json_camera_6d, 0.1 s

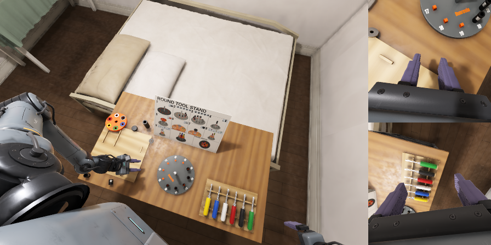R 401 429 577, 0 36 93, 12 93 -36, 94. L -262 244 897, 56 25 79, 10 93 -36, 37. Base. Camera 1011, 0 -36 -93
{"right": {"position": [0.401, 0.429, 0.577], "rotation": [0.992, -0.114, 0.046, 0.123, 0.926, -0.357], "gripper": 0.094}, "left": {"position": [-0.262, 0.244, 0.897], "rotation": [0.822, -0.284, -0.494, 0.101, 0.926, -0.364], "gripper": 0.037}, "base": [0.000, 0.000, 0.000]}

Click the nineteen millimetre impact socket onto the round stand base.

{"right": {"position": [0.401, 0.429, 0.577], "rotation": [0.992, -0.114, 0.045, 0.123, 0.926, -0.357], "gripper": 0.094}, "left": {"position": [-0.301, 0.223, 0.908], "rotation": [0.837, -0.448, -0.315, 0.339, 0.876, -0.343], "gripper": 0.037}, "base": [0.000, 0.000, 0.000]}
